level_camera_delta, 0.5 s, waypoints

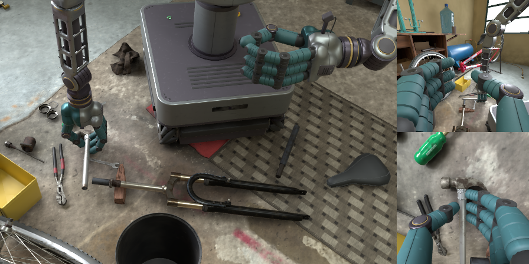R -348 1361 1075, -2 100 -1, 99 3 13, 15, tips 0 -23 231, 37 19 234, 0 20 235, -37 21 234. L 188 715 889, -100 0 -6, -6 0 100, 42, tips 0 37 232, 37 -34 234, 0 -33 234, -37 -34 234. Camera 1402, 5 76 65, 100 -7 0

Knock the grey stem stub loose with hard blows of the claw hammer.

R499490495489500497486t500518493i500492497m500491496r500490496 L501500500500500500499t500500500i500501501m500501501r500500501
